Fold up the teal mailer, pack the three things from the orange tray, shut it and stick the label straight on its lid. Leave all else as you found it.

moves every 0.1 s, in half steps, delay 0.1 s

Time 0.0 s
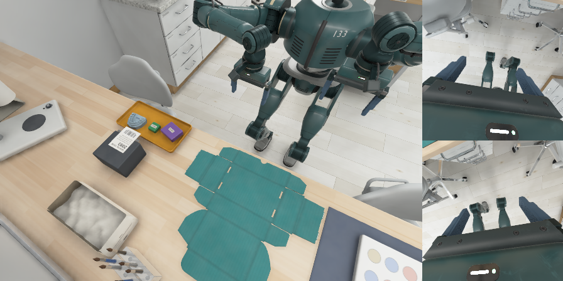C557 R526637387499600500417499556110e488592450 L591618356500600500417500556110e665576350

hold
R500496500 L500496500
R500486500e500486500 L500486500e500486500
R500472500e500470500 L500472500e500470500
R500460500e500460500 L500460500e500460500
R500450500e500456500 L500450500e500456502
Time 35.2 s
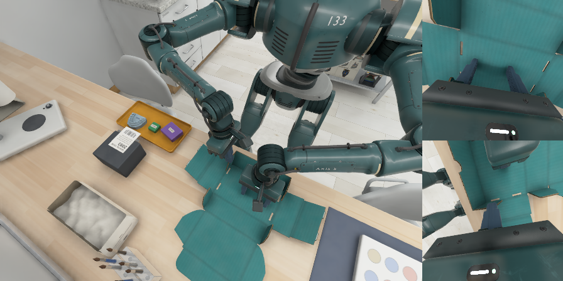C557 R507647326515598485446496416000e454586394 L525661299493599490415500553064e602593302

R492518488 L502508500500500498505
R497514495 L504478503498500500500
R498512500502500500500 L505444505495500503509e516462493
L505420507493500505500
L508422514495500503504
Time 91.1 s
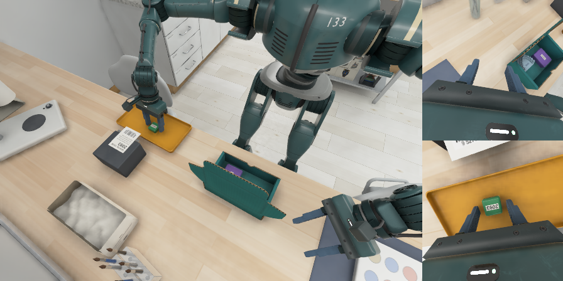C557 R436660372489598482415500552059e445586454 L544631267430571488483499599058e650589306

hold
R500500500
hold
hold
hold
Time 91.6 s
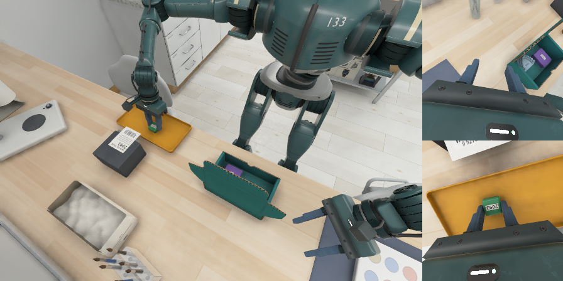C557 R436660372489598482415500552037e445586454 L544631267430571488483499599058e650589306

R500492500
R500454500e500486510
R502414498e502478513
R514398492
R530406481
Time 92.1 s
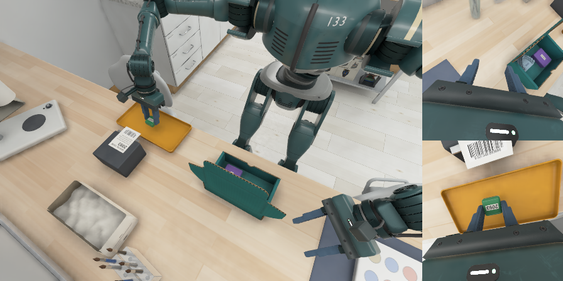C557 R437647372489598482415500552037e445583455 L544631267430571488483499599058e650589306

R555436463
R576466448
R587486442e488488429 Le502500500
R590496440e492488419
R592500439e494492416
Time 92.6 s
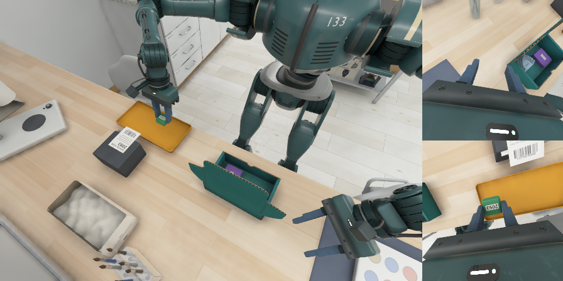C557 R455635359489598483415499552037e443580444 L544631267430571488483499598058e650588306

R591502441500498498500e502494409
R590502440e508494406
R590500440e514494405
R591498441e523496401
R591500441498498500500e529496406
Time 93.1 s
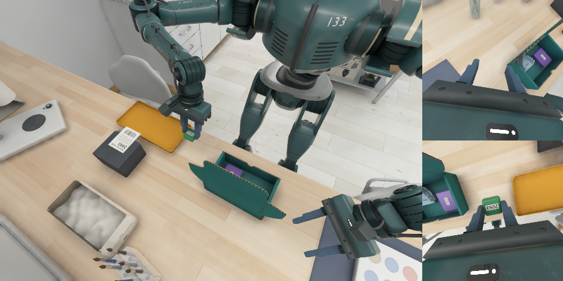C557 R479635343489598483414500552037e444578418 L544631267430571488483499598058e650588306

R590500440e536496407
R590500440e547496405
R590500440e552498410
R589500442e557498417
R589506442
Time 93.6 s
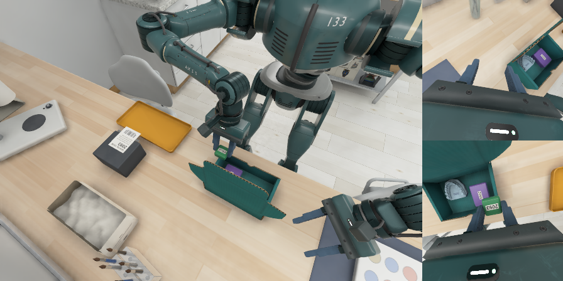C557 R504635326489598483414500551037e456577391 L544631267430571488483499598058e650588306

R589514444
R579524453
R565530463
R543526475 L500500500
R525516484
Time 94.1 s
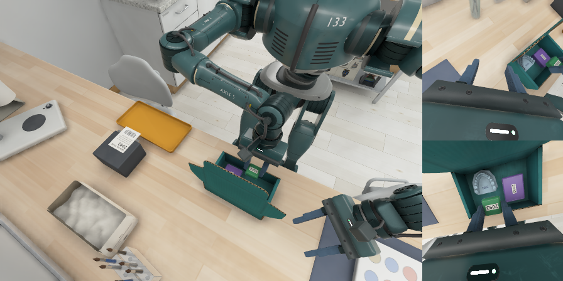C557 R525640313489598482414500551037e473580372 L544631267430571488483499598058e650588306

R511508494
hold
hold
hold
hold
R498526500
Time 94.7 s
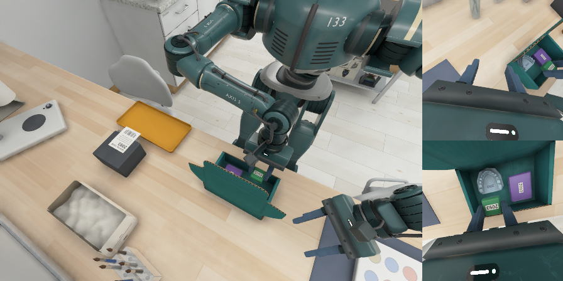C557 R527642312489598482414500551037e476582370 L544631267430571488483499599058e650588306

R498554500500498500500e505522497
R498566500e502526500
R498560500
R500544500
R500528500
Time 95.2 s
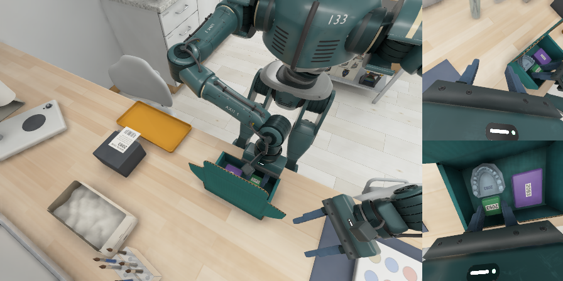C557 R527656312490598482413500550037e477587370 L545631267430571488483499599058e650588306

R500520500
R500518500500500500510
R500510500500500500508
hold
hold
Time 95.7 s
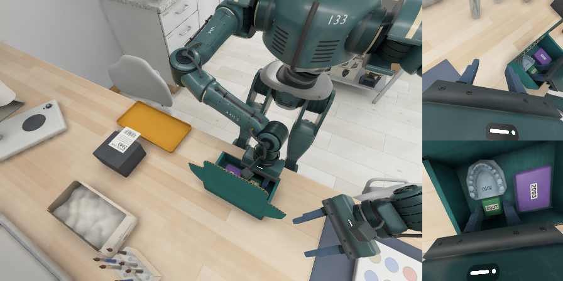C557 R527660312490598482413500550045e477591370 L544631267430571488483499598058e650588306

R500496500
R502476502
R503452505
R503440507
R501440508500500500493e491464503
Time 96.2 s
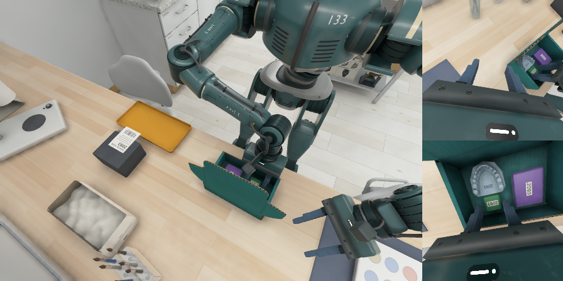C557 R527653313490598482413500550045e477588370 L544631267430571488483499599058e650588306

R491444517e482466509
R479450529502500500485e472470522 Le500500500
R472452534
R470456533498498500504 L499500504500502500496
R449470528492486501500 L495500517500516500500
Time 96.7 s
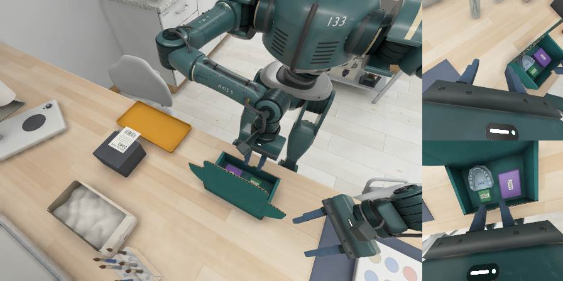C557 R523639319490598482413500550030e471579374 L544631267430571488483499599058e650588306

R425484523484474501507 L491502531500530500493
R414492526480470501500 L484502536500536500500
R412492525477470502504e427502605 L480500535500536500496
R415492524477468502500e438504609 L474500530502536500500
R415492524479468502504e448510615 L469500525502536500497
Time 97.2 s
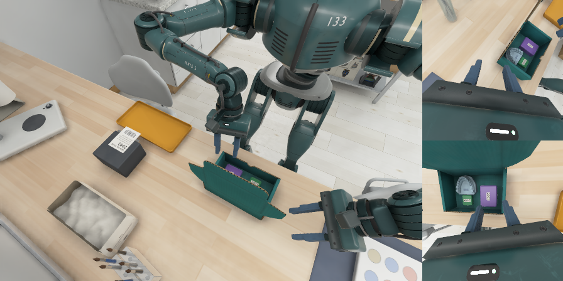C557 R504635326495594465405505529042e453578396 L541631274430571506508499600047e647590305

R412492525479470502500e459510619 L466500522500536500500
R413492521479470502504e470508617 L466500520500536500496
R416492504480468501500 L466500519500536500500
R420496480480468501504 L469500517500534500500
R433500452477468502500 L480502511502522500500
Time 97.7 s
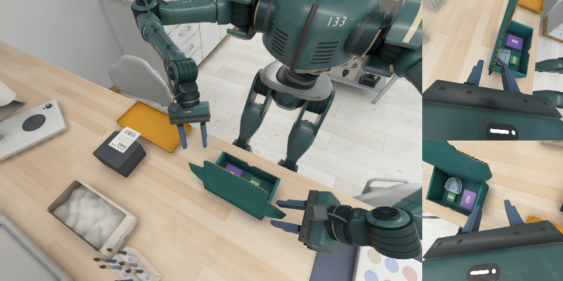C557 R479632330509584446400507495054e443581426 L532631281437571532545499590040e633593301

R449500434477470502504
R461500432479472502500
R470500440483476503500
R479500456487482502500 L500500500
R488500474492490501500
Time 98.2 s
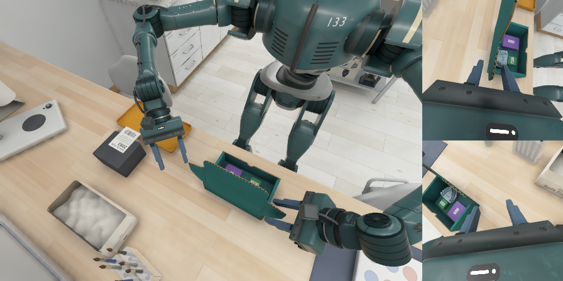C557 R467632314523573436405502469058e443586425 L530632282439571537550498586040e627594301

R494500489496496501500
hold
R500500500500500500500
hold
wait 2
R505500493 L473500516500500500480
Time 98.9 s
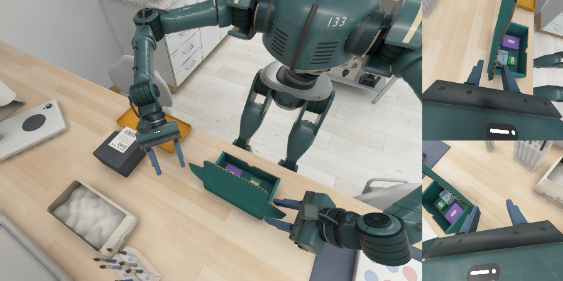C557 R465632312525571434406501466058e444587422 L530632282439571536550498587040e628594301

R511500484 L449498528500500500470
R514500480502500498500e504492476 L460500521e474494498
R513498482 L487500506
R508498489
hold
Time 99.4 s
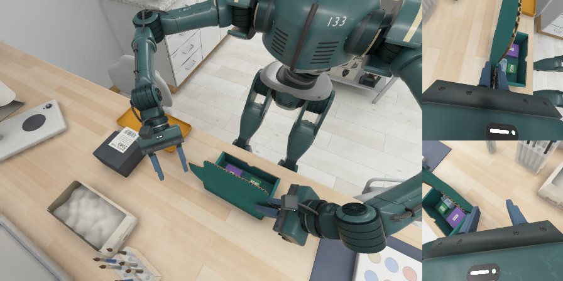C557 R468632308525572435406502466058e444586418 L523631286439571536550498587010e623593300

hold
L500500500500500500490
hold
hold
hold
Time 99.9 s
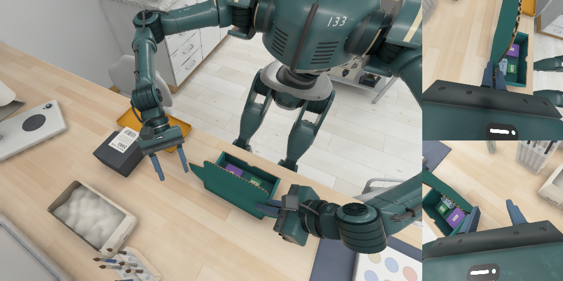C557 R468632308525572435406502466058e444586418 L523631286439571536550498587002e623593300

R501500504
R511500518
R521498532
R529498533
R534498528
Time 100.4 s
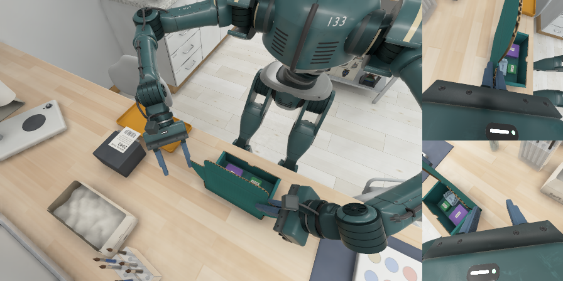C557 R471632313525572435406502466058e444586421 L523631286440571537551498586002e623593300

R537498521500500500500 L498500500
R539498511500498500500
R540498501500490498500
R542500493500480498500
R540500483500472498500
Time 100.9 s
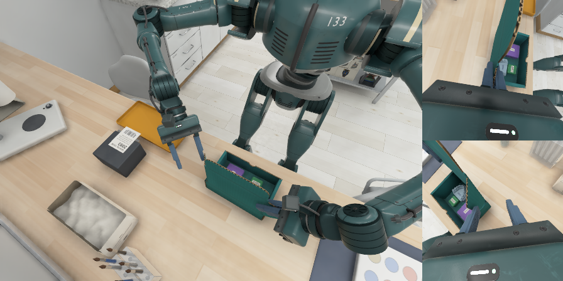C557 R481632316528572437408502462058e443586423 L523631286440571537550498586002e623593300

R539500476498466498496e510508457
R539500472498464498500e513510449
R538500470498464500486e516512446
R535500472498464500500
R531500473500464498477
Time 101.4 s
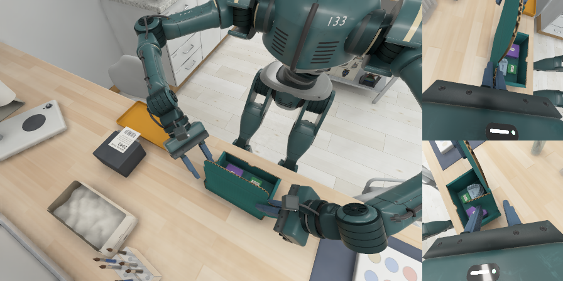C557 R491632310547571449425502434042e446588412 L523631286439571536550498587002e623593300

R525500476500464498500
R520500481498466500466
R516500489498474500500
R513500496500484500500
R509500497500492500500
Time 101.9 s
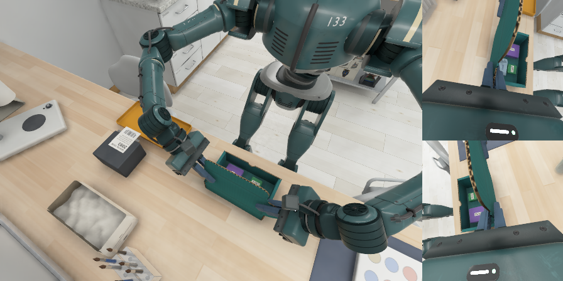C557 R496632305561571465448503415007e452592399 L523631286440571537551498586002e623593300

hold
hold
R504500499
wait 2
L500500502500500500514
L509500497500500500528
L536498478498488500500
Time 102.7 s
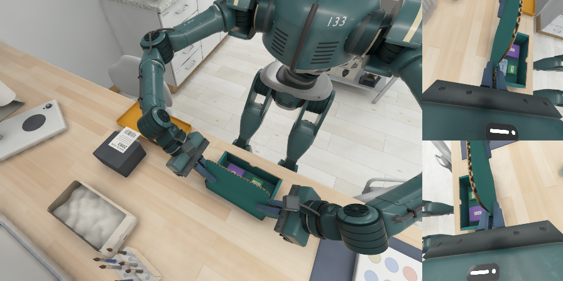C557 R496632305562571466450503413006e452593398 L523631286440571537551498586004e623593300

L562494460498476500518
L562494456500476500500
L549500462500480500507
L539502464500480500500e535492506
L535504461500480500510
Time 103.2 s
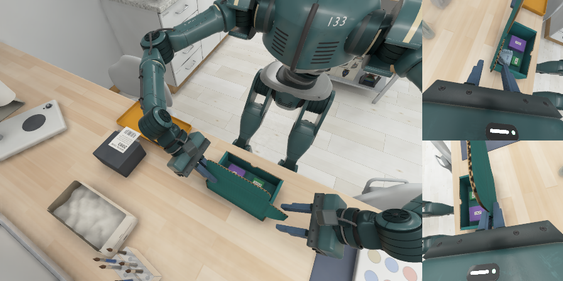C557 R497632305562571466450503414006e452593398 L536631277434571526536499593042e636593302

L513504449500474500500
L488506443500468498507
L476504465500464498500
L477500494498464498500
L494498513498470500500
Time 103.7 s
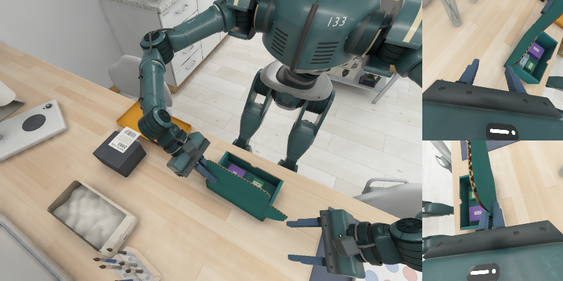C557 R497632305562571466450503414005e452593398 L537632265430571508510498600058e638592302

L509498518500476502500e533480508
L517500519500480500500e535484510
L517500521500482500500e529488509
L513500531500488500500
L509500540
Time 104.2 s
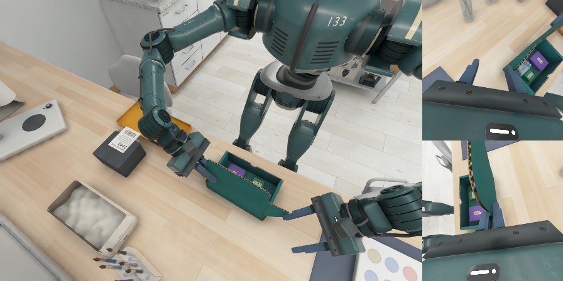C557 R497632305562571466450503413005e452593398 L538631269430571492488499599058e646588304

L501500541
L493500537
L484500534500510500500
L476502530500522500500
L469502525502530500500
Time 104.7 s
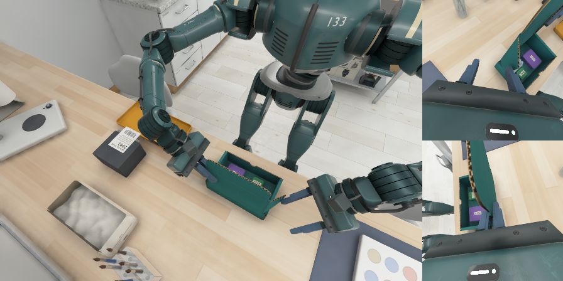C557 R497632305562571467451503413005e452593398 L539631279430571491487499599058e649587305

L464502522502534498496
L458500521500536500500
L456500519500538502488
L459500515500538500500
L461500512500536500477e441508490
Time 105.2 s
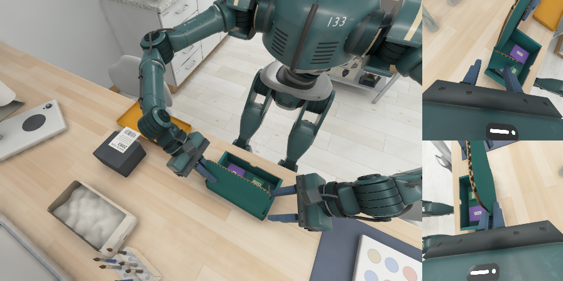C557 R497632305562571466450503414006e452593398 L529631285431571514519499598044e637591302

L468500509502536502500e443506492
L474498508502534502467
L480500511500526500500
L486500510500516500500
L493500507500508502500
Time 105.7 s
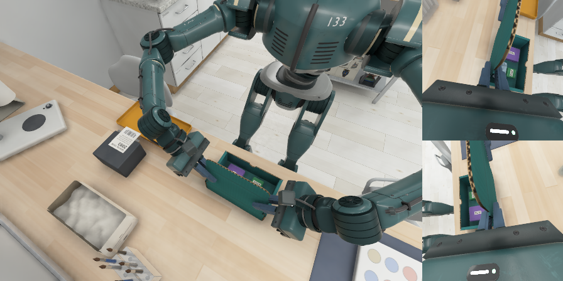C557 R496632305562571466450502413006e452593398 L521631288439571535549498587008e623593300

hold
hold
R508502503487504506500 L498502510486498508500
R510502512473506516500e478496543 L504502515475498516500
R512504514469506517500e478496547 L507504519471496517500
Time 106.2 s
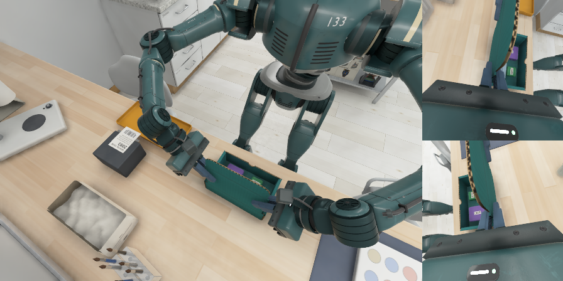C557 R496632306560571464450498413006e451593400 L521631288439571535553503585006e623593300

R512506514469504517500e480494545 L507506519471496517500
R510508512469504517500 L505508517470498519500
R510508512469504517500 L505508517470498519500
R510510512469504517500 L505510517470498519500
R510512512469504517500 L507510519472498520500e539500511
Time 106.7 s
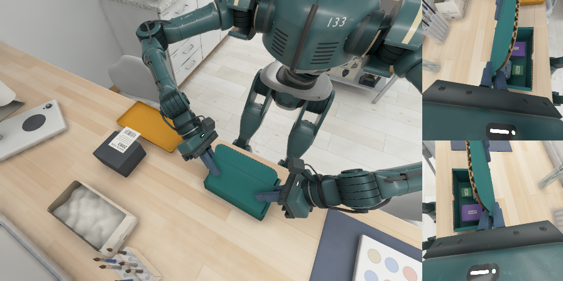C557 R499633310549568445452468418006e446591412 L523632292428568517550533580006e636594302

R510512512471502515500 L507512517472498520500
R510512512471502515500 L505512517474498520500
R508512510473502514500 L505512515477498518500
R509512508478502510500 L505510515481498515500
R505508505483502505500 L502508511486500512500
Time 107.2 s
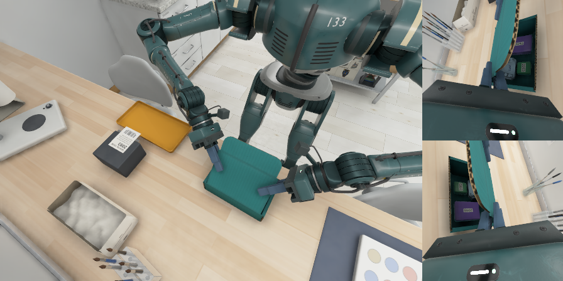C557 R501636314537556425461436433006e445594419 L525635296417555498541564565006e645596305

R504506503489502502500 L501504508492500509500
L499502506
hold
hold
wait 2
R502502498498502498512
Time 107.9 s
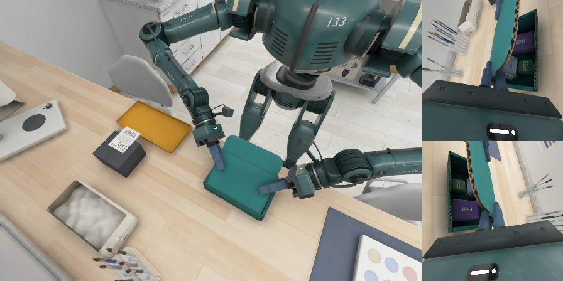C557 R502637315534551421464429439006e445598422 L526636297414551494538571559005e648598306

hold
hold
R498500498498500498500
R489500504498500498506
R473502514
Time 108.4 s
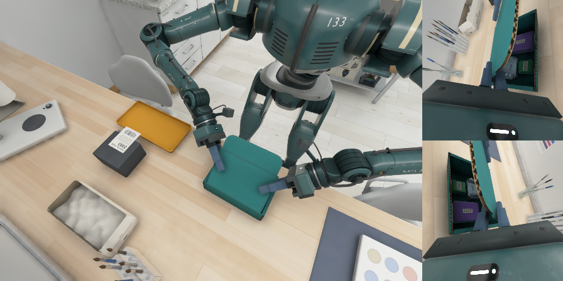C557 R502637315534550421464429439018e445599422 L526636298414551493537571560005e647598306

R458500529500500500506
R447492546
R454478543508502501504
R479460525524506504500
R498448512534508504504
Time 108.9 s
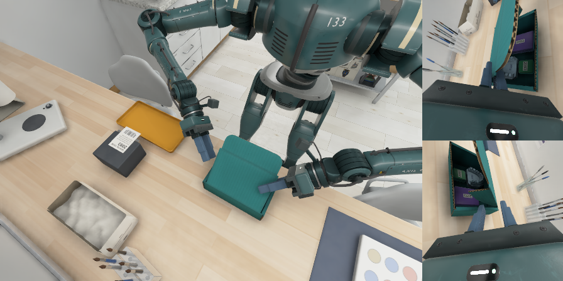C557 R493636322534551421463430439034e443591433 L526636298414550494537571560005e647598306

R505444509536510504500
R507446507538510505504
R516446503538508505500e508448441
R527454495538508505504
R541466489535510506500
